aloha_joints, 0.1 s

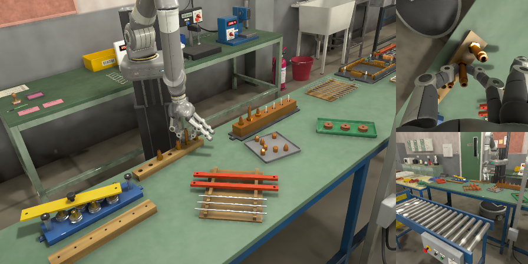R joints -30 40 -2 141 -53 -6 13, 348 163 72, 2 7 -100, 33 94 7, 10, tips 0 -18 176, 30 115 165, 0 16 178, -30 118 163. Torso joints 933. Base. Camera 1590 191 801, -87 2 -50, 7 99 -9
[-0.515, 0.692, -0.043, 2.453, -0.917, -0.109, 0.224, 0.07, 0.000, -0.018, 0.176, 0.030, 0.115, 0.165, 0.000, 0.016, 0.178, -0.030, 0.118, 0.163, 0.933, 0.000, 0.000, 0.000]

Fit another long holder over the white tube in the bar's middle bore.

[-0.384, 0.616, 0.090, 2.476, -0.984, 0.000, 0.210, 0.00, 0.000, -0.008, 0.172, 0.030, 0.118, 0.162, 0.000, 0.001, 0.172, -0.030, 0.113, 0.167, 0.933, 0.000, 0.000, 0.000]
